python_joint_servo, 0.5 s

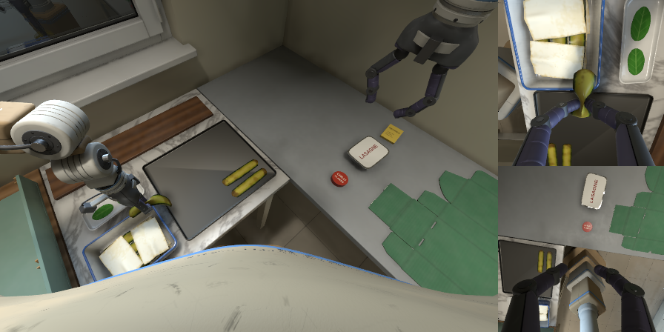R joints 140 30 -126 104 -72 38 -69, 380 -270 390, 0 0 -100, -69 -73 0, 41, tips 0 -29 146, 0 28 147. L joints 86 49 -112 128 -70 -19 30, 267 297 122, 1 0 -100, 72 69 1, 4, tips 0 13 145, 0 -9 144. Torso joints 590. Base. Head 0 60. Camera 84 0 662, 50 0 -87, 0 -100 0
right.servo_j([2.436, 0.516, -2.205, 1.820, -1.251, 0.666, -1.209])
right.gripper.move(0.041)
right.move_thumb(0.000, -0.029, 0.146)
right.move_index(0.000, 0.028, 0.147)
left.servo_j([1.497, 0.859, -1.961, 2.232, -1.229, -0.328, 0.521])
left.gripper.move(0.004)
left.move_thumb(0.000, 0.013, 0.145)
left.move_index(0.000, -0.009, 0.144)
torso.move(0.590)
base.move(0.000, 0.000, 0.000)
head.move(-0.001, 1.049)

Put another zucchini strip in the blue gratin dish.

right.servo_j([2.435, 0.515, -2.205, 1.818, -1.251, 0.666, -1.210])
right.move_index(0.000, 0.029, 0.147)
left.servo_j([1.490, 0.942, -1.976, 2.283, -1.232, -0.354, 0.493])
left.gripper.move(0.000)
left.move_thumb(0.000, 0.007, 0.143)
left.move_index(0.000, -0.001, 0.141)
head.move(-0.001, 1.047)
